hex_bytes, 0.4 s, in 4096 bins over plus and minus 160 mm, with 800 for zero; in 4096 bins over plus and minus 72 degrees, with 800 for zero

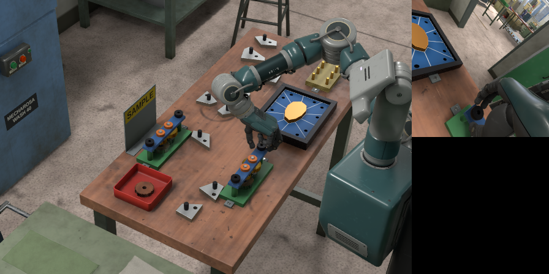R 196 1262 1452, 0 100 -2, 100 0 -5, 32, tips 15 23 124, 24 70 126, 6 70 125, -10 40 65, -22 39 59. Base. Camera 1347, 2 65 76, 100 -3 0

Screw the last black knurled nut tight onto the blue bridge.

7FE8028057F97F22AAA94800800800800800800800800800800800800800800800800800800
